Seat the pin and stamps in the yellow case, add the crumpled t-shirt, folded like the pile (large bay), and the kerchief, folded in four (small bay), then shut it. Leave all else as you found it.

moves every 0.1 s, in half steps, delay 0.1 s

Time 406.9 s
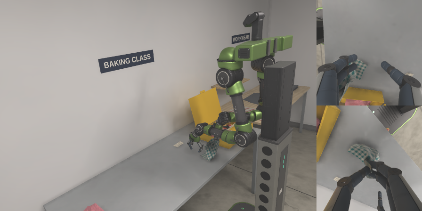C518 R596713638479598508501508400000t500496646i512507648m488504647e692663635 L552725625504598517416494554055t500536645i512464647m488465646e615659536

hold
hold
hold
hold
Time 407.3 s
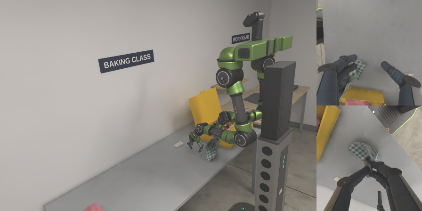C518 R596713638479598508501508400000t500496646i512507648m488504647e692663635 L552725625504598517416494554055t500536645i512464647m488465646e614659536

hold
hold
hold
hold
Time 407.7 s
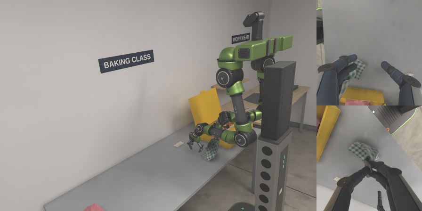C518 R596713638479598508501508400000t500496646i512507648m488504647e692663635 L552725625504598517416494554055t500536645i512464647m488465646e614659536

hold
hold
hold
hold
hold
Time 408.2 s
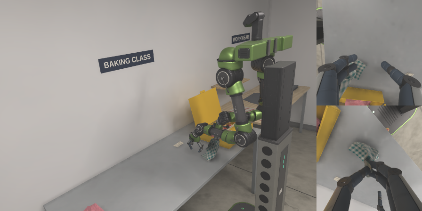C518 R596713638479598508501508400000t500496646i512507648m488504647e692663635 L552725625504598517416494554055t500536645i512464647m488465646e614659536

hold
hold
hold
L518496498511498496500
